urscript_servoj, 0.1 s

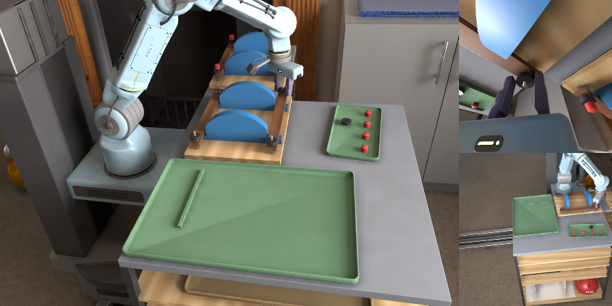R joints 4 27 37 102 -37 67 -31, 501 191 60, 0 0 -100, -80 60 0, 34. Torso joints 238. Base. Camera 638 -971 654, -21 79 -58, 98 21 -6
servoj([0.0617, 0.4686, 0.6435, 1.7863, -0.6490, 1.1651, -0.5350])
rq_move(135)
set_torso([0.238])
set_base([0.000, 0.000, 0.0000])

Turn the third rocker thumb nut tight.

servoj([0.1631, 0.4902, 0.7720, 1.8031, -0.7221, 1.1838, -0.9478])
